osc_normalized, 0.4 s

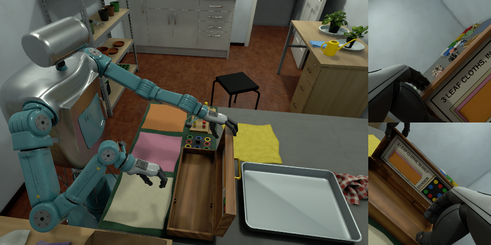R 487 -261 185, 21 0 -98, 98 -1 21, 28, tips 15 25 124, 21 68 126, 4 68 125. L 749 18 203, 44 -5 -90, -89 10 -44, 69, tips 15 -5 125, 21 -89 126, 4 -89 125. Base. Camera 652 -748 927, -9 75 -66, 99 12 0

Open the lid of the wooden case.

[0.000, 0.000, 0.000, 0.000, 0.000, 0.000, 0.40, 0.000, 0.000, 0.000, 0.000, 0.000, 0.000, 0.000, 0.000, 0.000, 0.008, -0.005, 0.000, 0.000, 0.000, 0.000, -1.00, 0.000, 0.058, -0.003, 0.001, -0.077, -0.009, 0.000, -0.065, 0.001, 0.000, 0.000, 0.000]
